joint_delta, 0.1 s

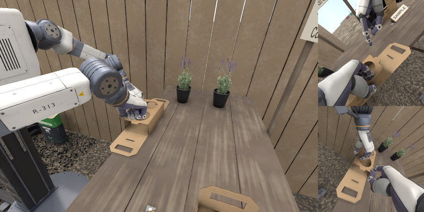R joints 77 15 -79 82 90 -61 -22, 541 92 931, 0 0 -100, 9 100 0, 0, tips 32 78 95, 29 110 122, 5 40 64, -10 38 59, -22 37 54. L joints 22 59 -33 131 38 -75 43, 457 239 871, 0 1 -100, -98 18 0, 10, tips 16 -32 124, 20 -57 125, 4 -57 125, -12 -66 122, -27 -56 110. Torso joints 670. Base. Camera 782 -271 1241, -32 82 -48, 93 37 2

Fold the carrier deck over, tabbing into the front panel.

R500500500499500500500500t500500500i500500500m500500500r500500499l500499500 L498502502499504504502490t500491498i500506498m500502499r500501500l500500500 B500500500
